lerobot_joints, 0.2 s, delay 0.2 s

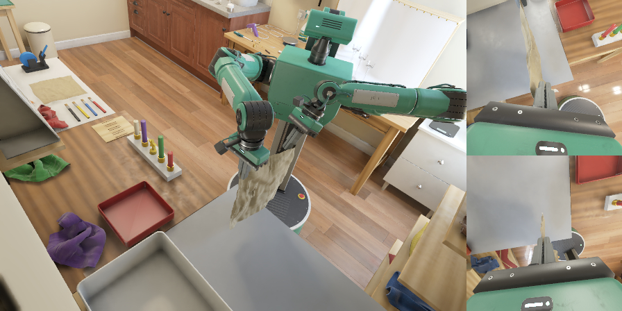R joints 113 7 -108 43 -62 99 -121, 749 -86 1137, -5 2 -100, -42 -91 1, 2. L joints 125 28 -102 111 97 -64 32, 557 7 1136, 42 -27 -86, -75 -64 -17, 2. Torso joints 580. Base. Camera 1327 8 1727, -72 -17 -67, -35 93 14
{"right_j1.pos": 113.3, "right_j2.pos": 6.9, "right_j3.pos": -107.8, "right_j4.pos": 42.9, "right_j5.pos": -61.6, "right_j6.pos": 98.8, "right_j7.pos": -120.6, "right_grip.pos": 2, "left_j1.pos": 125.2, "left_j2.pos": 27.9, "left_j3.pos": -102.5, "left_j4.pos": 110.9, "left_j5.pos": 96.9, "left_j6.pos": -64.0, "left_j7.pos": 32.3, "left_grip.pos": 2, "t1.pos": 579.8, "forward.pos": 0.0, "left.pos": 0.0, "turn_left.pos": 0.0}

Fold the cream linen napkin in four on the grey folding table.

{"right_j1.pos": 113.2, "right_j2.pos": 6.7, "right_j3.pos": -107.8, "right_j4.pos": 42.3, "right_j5.pos": -61.7, "right_j6.pos": 98.9, "right_j7.pos": -121.0, "right_grip.pos": 0, "left_j1.pos": 123.3, "left_j2.pos": 27.2, "left_j3.pos": -100.4, "left_j4.pos": 107.8, "left_j5.pos": 100.7, "left_j6.pos": -67.5, "left_j7.pos": 12.7, "left_grip.pos": 0, "t1.pos": 579.8, "forward.pos": 0.1, "left.pos": -0.1, "turn_left.pos": 0.0}
